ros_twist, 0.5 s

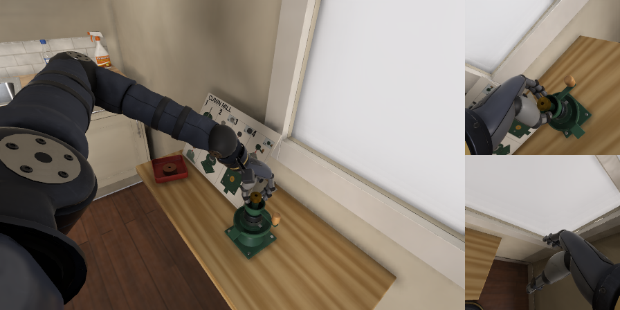R 546 18 549, 0 0 -100, 100 0 0, 96, tips 15 -12 123, 21 106 124, 4 106 125, -13 107 122, -28 104 102. L 441 430 177, -1 0 -100, -100 -7 1, 36, tips 15 -21 124, 24 -73 126, 6 -73 125, -10 -40 66, -22 -40 59. Camera 195 12 661, 30 75 -59, 94 -34 5

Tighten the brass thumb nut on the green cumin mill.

right_twist: {linear: {x: 0.000, y: 0.000, z: 0.000}, angular: {x: 0.00, y: 0.00, z: 0.00}}
right_gripper: {position: 0.096}
right_thumb: {thumb_x: 0.000, thumb_y: 0.000, thumb_z: 0.000}
right_index: {index_x: 0.000, index_y: 0.000, index_z: 0.000}
right_middle: {middle_x: 0.000, middle_y: 0.000, middle_z: 0.000}
right_ring: {ring_x: 0.000, ring_y: 0.000, ring_z: 0.000}
right_little: {little_x: 0.000, little_y: 0.000, little_z: 0.000}
left_twist: {linear: {x: 0.001, y: 0.001, z: -0.001}, angular: {x: 0.01, y: -0.01, z: 1.84}}
left_gripper: {position: 0.037}
left_thumb: {thumb_x: 0.000, thumb_y: 0.000, thumb_z: 0.000}
left_index: {index_x: 0.000, index_y: 0.000, index_z: 0.000}
left_middle: {middle_x: 0.000, middle_y: 0.000, middle_z: 0.000}
left_ring: {ring_x: 0.000, ring_y: 0.000, ring_z: 0.000}
left_little: {little_x: 0.000, little_y: 0.000, little_z: 0.000}
